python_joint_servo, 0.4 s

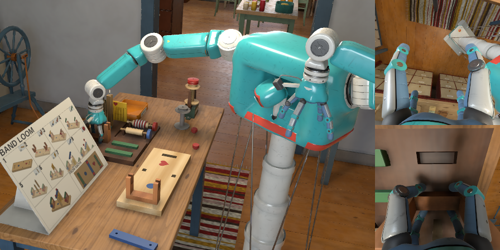R joints 51 71 -87 53 110 -55 90, 430 -610 34, 0 0 -100, -23 -97 0, 62, tips 0 -38 123, 38 0 123, 0 38 123, -39 0 123. L joints 96 75 -60 118 -62 103 -21, 348 271 434, 0 0 -100, 0 -100 0, 126, tips 0 73 123, 73 0 123, 0 -73 123, -73 0 123. Torso joints 546. Base. Camera 1258 754 915, -63 -63 -46, -73 68 6
right.servo_j([0.891, 1.233, -1.517, 0.927, 1.928, -0.964, 1.568])
right.gripper.move(0.062)
right.move_thumb(0.000, -0.038, 0.123)
right.move_index(0.038, 0.000, 0.123)
right.move_middle(0.000, 0.038, 0.123)
right.move_ring(-0.039, 0.000, 0.123)
left.servo_j([1.677, 1.306, -1.044, 2.059, -1.085, 1.804, -0.363])
left.gripper.move(0.126)
left.move_thumb(0.000, 0.073, 0.123)
left.move_index(0.073, 0.000, 0.123)
left.move_middle(0.000, -0.073, 0.123)
left.move_ring(-0.073, 0.000, 0.123)
torso.move(0.546)
base.move(0.000, 0.000, 0.000)

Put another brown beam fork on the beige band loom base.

right.servo_j([0.889, 1.232, -1.517, 0.926, 1.928, -0.961, 1.568])
right.gripper.move(0.044)
right.move_thumb(0.000, -0.026, 0.120)
right.move_index(0.020, 0.000, 0.118)
right.move_middle(0.000, 0.021, 0.118)
right.move_ring(-0.021, 0.000, 0.118)
left.servo_j([1.678, 1.304, -1.044, 2.058, -1.085, 1.805, -0.362])
base.move(0.000, 0.000, -0.001)
